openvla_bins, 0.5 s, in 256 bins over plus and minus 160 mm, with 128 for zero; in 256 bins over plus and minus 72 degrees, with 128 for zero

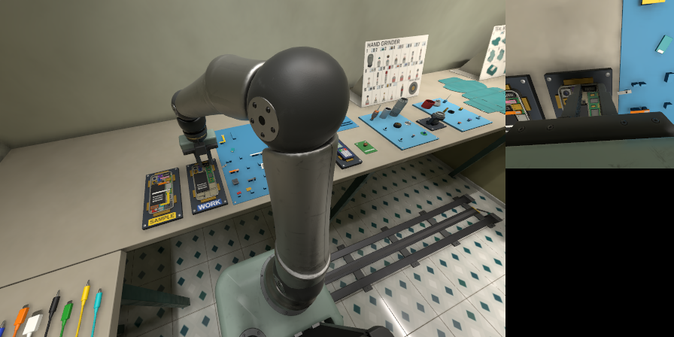R -174 -24 618, 0 65 76, 94 -25 22, 25. Camera 485, 0 -65 -76

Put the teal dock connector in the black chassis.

135 116 126 128 131 132 59
